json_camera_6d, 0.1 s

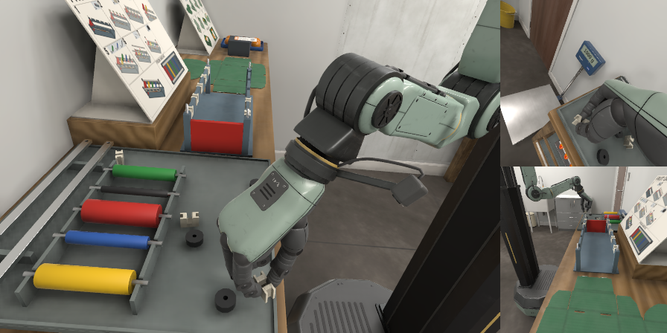R 20 153 408, 3 80 59, -90 28 -34, 0, tips 19 44 148, 21 71 150, 8 52 83, -14 49 74. Base. Camera 1268, 8 -83 -55
{"arm": {"position": [0.020, 0.153, 0.408], "rotation": [0.441, 0.524, -0.729, -0.897, 0.283, -0.340], "gripper": 0.000, "thumb": [0.019, 0.044, 0.148], "index": [0.021, 0.071, 0.150], "middle": [0.008, 0.052, 0.083], "ring": [-0.014, 0.049, 0.074]}, "base": [0.000, 0.000, 0.000]}

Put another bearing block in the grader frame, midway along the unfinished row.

{"arm": {"position": [0.020, 0.106, 0.424], "rotation": [0.411, 0.535, -0.738, -0.911, 0.260, -0.319], "gripper": 0.000, "thumb": [0.020, 0.048, 0.147], "index": [0.022, 0.066, 0.148], "middle": [0.008, 0.052, 0.080], "ring": [-0.014, 0.050, 0.071]}, "base": [0.000, 0.000, 0.000]}
